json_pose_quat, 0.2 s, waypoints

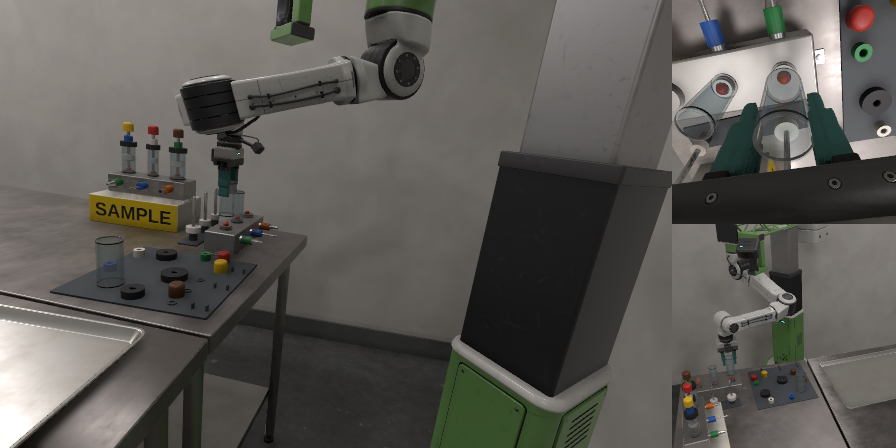R 701 215 173, 0 0 -100, -76 65 0, 42. Base. Camera -314 545 373, 79 -56 -24, -55 -83 12
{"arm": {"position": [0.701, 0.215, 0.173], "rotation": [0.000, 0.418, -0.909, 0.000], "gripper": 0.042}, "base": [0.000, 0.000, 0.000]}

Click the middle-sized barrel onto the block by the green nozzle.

{"arm": {"position": [0.701, 0.216, 0.160], "gripper": 0.029}}
